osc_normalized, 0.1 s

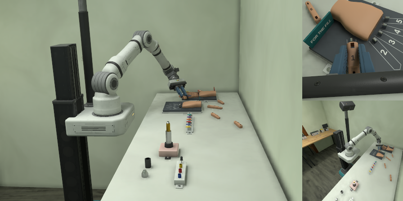R 436 439 69, 45 -64 -62, -82 -57 -1, 19. Base. Camera 561 -1678 581, -15 96 -25, 99 14 -4

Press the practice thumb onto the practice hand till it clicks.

[0.026, -0.029, -0.007, 0.000, 0.000, 0.000, 1.00, 0.000, 0.000, 0.000]
